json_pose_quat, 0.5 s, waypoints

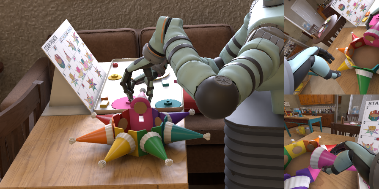R 461 46 95, -15 69 -71, 98 20 0, 40, tips 13 13 105, 18 67 105, 4 65 105. L 394 279 223, 0 0 -100, -100 5 0, 36, tips 13 -15 105, 18 -64 105, 3 -64 105. Base. Camera 39 1453 716, 26 -89 -38, -96 -26 -7
{"right": {"position": [0.461, 0.046, 0.095], "rotation": [0.295, -0.585, -0.717, -0.237], "gripper": 0.040, "thumb": [0.013, 0.013, 0.105], "index": [0.018, 0.067, 0.105], "middle": [0.004, 0.065, 0.105]}, "left": {"position": [0.394, 0.279, 0.223], "rotation": [0.000, 0.688, -0.725, 0.001], "gripper": 0.036, "thumb": [0.013, -0.015, 0.105], "index": [0.018, -0.064, 0.105], "middle": [0.003, -0.064, 0.105]}, "base": [0.000, 0.000, 0.000]}

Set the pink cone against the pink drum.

{"right": {"position": [0.461, 0.046, 0.051], "rotation": [0.295, -0.586, -0.715, -0.242], "gripper": 0.025, "thumb": [0.014, 0.035, 0.100], "index": [0.017, 0.052, 0.102], "middle": [0.004, 0.057, 0.103]}, "left": {"position": [0.395, 0.279, 0.223], "thumb": [0.013, -0.014, 0.105], "middle": [0.004, -0.063, 0.105]}}
